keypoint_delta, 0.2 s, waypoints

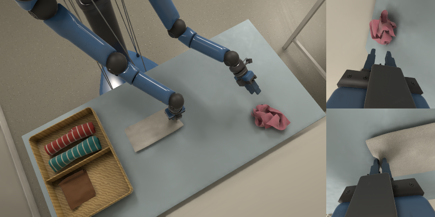R 4 1304 383, -4 100 -2, -87 -5 -48, 12. L 421 1213 486, 62 57 -53, -43 82 38, 31. Base. Camera 1318, -4 95 31, 100 4 0

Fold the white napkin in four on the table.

R497501499495501498505501504 L500500500 B500500500
